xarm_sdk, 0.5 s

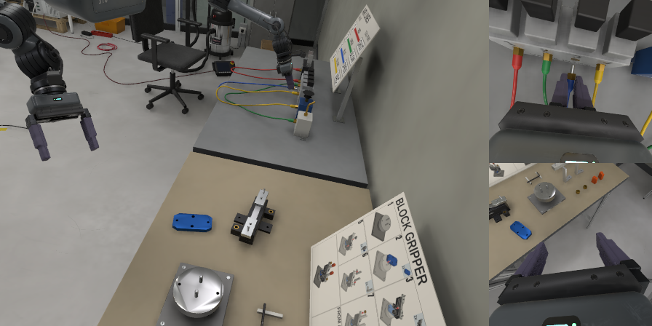R 414 -508 1081, 64 -31 -70, -26 -95 18, 94. L 555 612 881, 41 13 -90, 31 -95 0, 15. Base. Camera 980 -875 1556, -30 73 -62, 88 46 13
right.set_servo_cartesian([414.2, -508.2, 1080.9, 165.4, -43.3, -5.3])
right.set_gripper_position(850)
left.set_servo_cartesian([555.2, 612.2, 880.7, -180.0, -25.3, 18.3])
left.set_gripper_position(139)
base.move(0.0, 0.0, 0.0)

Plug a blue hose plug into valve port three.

right.set_servo_cartesian([414.2, -508.2, 1080.9, 165.5, -43.3, -5.3])
left.set_servo_cartesian([563.8, 612.7, 880.6, -180.0, -25.3, 18.3])
left.set_gripper_position(0)
base.move(0.2, 0.0, 0.0)
